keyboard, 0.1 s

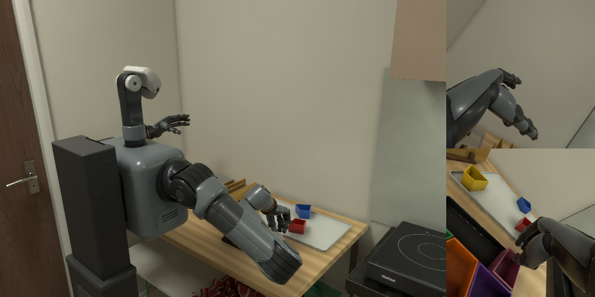R 187 732 1210, 16 99 -5, 63 -6 78, 16, tips 16 30 124, 25 63 125, 6 63 124, -13 40 67. L -198 407 1604, 97 8 -23, -25 32 -92, 96, tips 17 13 122, 29 -106 123, 6 -107 125, -18 -107 121. Base. Camera 795, -1 31 95, 100 3 0

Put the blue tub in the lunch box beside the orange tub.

R> d9 r9 w15 q2
